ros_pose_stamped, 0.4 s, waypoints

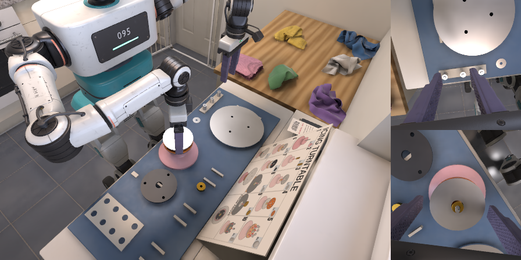R 405 -43 129, 0 0 -100, -74 67 0, 116. L 380 269 186, 0 0 -100, 6 -100 0, 50. Base. Camera 735 -376 746, -38 49 -78, 76 65 4
right_pose: {position: {x: 0.4049, y: -0.0431, z: 0.1287}, orientation: {x: -0.408, y: 0.913, z: -0.001, w: 0.000}}
right_gripper: {position: 0.1159}
left_pose: {position: {x: 0.3805, y: 0.2692, z: 0.1856}, orientation: {x: -1.000, y: -0.028, z: -0.002, w: 0.001}}
left_gripper: {position: 0.0501}
base: {forward: 0.0000, left: 0.0000, turn_left: 0.000}

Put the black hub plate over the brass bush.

right_pose: {position: {x: 0.4285, y: -0.1179, z: 0.1533}, orientation: {x: -0.406, y: 0.914, z: -0.001, w: 0.000}}
right_gripper: {position: 0.1279}
left_pose: {position: {x: 0.3804, y: 0.2693, z: 0.1860}, orientation: {x: -1.000, y: -0.028, z: -0.002, w: 0.001}}
base: {forward: -0.0004, left: 0.0000, turn_left: 0.000}
